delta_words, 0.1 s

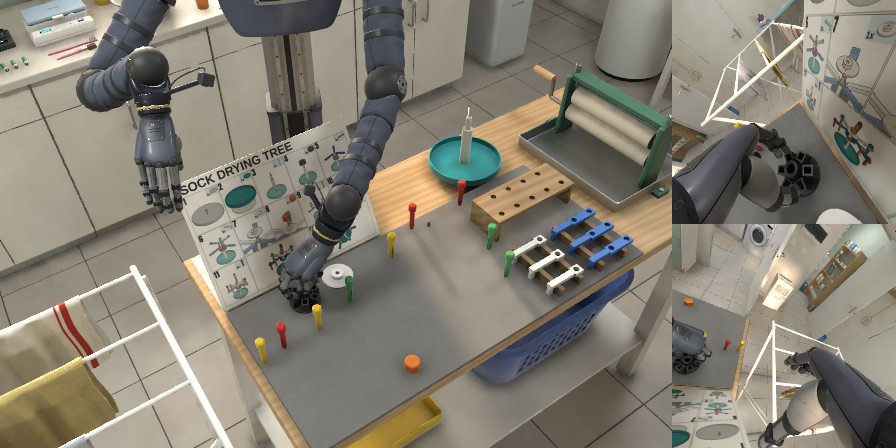R -343 789 909, 0 100 0, 12 0 -99, 96, tips 15 -12 123, 21 106 124, 4 106 125, -13 107 122, -28 104 102. L -124 1062 879, 0 100 0, 82 0 57, 45, tips 15 -17 124, 24 -77 125, 7 -78 125, -9 -40 66, -21 -39 59. Base. Camera 1984, -4 71 71, 100 5 0

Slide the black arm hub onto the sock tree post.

R right 0t500500500i500500500r500500500 L down 12 away 1 tipaway 0 close 18t500490500i500511500m500512500r500500499l500500500 B500500500
